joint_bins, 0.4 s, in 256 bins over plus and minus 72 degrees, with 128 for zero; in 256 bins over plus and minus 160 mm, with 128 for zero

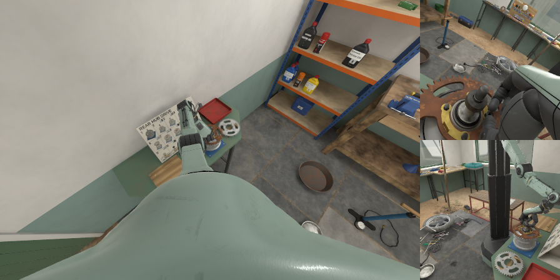R joints -10 45 34 -26 -111 152, 637 -16 140, 4 -15 -99, -78 -62 6, 1, tips 22 41 129, 24 71 131, 8 52 89, -13 48 80. Torso joints 807. Base. Head -3 58. Camera 99 -4 973, 53 -3 -85, -5 -100 0

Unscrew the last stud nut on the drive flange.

126 120 144 121 126 113 0 128 128 127 128 127 127 128 128 126 128 129 126 128 128 128 128 128 128
